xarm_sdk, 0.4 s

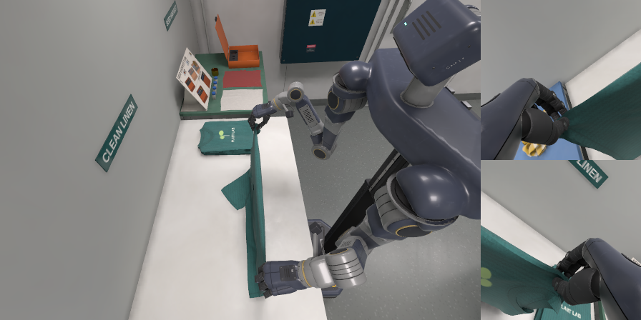R 387 -320 333, 23 0 -97, 97 0 23, 0, tips 16 45 122, 20 60 126, 3 58 126, -13 53 122, -28 54 110. L 385 299 325, 23 0 -97, -97 0 -23, 0, tips 16 -45 122, 21 -60 126, 4 -58 125, -13 -53 122, -28 -55 109. Base. Camera 432 427 1030, 4 -62 -78, -100 1 -5
right.set_servo_cartesian([387.2, -320.1, 332.7, 166.6, -0.1, 90.0])
right.set_gripper_position(0)
right.move_thumb(16.4, 44.5, 122.1)
right.move_index(20.5, 60.2, 126.1)
right.move_middle(3.0, 57.8, 125.8)
right.move_ring(-12.6, 52.6, 121.8)
right.move_little(-27.6, 54.3, 109.6)
left.set_servo_cartesian([384.8, 299.0, 324.6, -166.6, 0.1, -90.2])
left.set_gripper_position(0)
left.move_thumb(16.4, -45.1, 121.8)
left.move_index(20.5, -60.1, 125.7)
left.move_middle(3.6, -57.9, 124.9)
left.move_ring(-12.9, -52.5, 121.8)
left.move_little(-28.1, -54.8, 109.1)
base.move(0.0, 0.0, 0.0)

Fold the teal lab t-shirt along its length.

right.set_servo_cartesian([360.7, -319.5, 303.7, 168.9, 0.0, 90.0])
right.move_thumb(18.4, 68.5, 110.1)
right.move_index(19.5, 40.2, 118.1)
right.move_middle(4.0, 48.3, 121.6)
right.move_ring(-12.5, 51.4, 121.2)
right.move_little(-27.6, 53.4, 109.6)
left.set_servo_cartesian([358.1, 300.8, 295.6, -169.0, 0.1, -90.1])
left.move_thumb(18.5, -66.5, 110.6)
left.move_index(19.8, -41.7, 118.4)
left.move_middle(4.6, -50.4, 121.6)
left.move_little(-28.0, -54.8, 109.1)
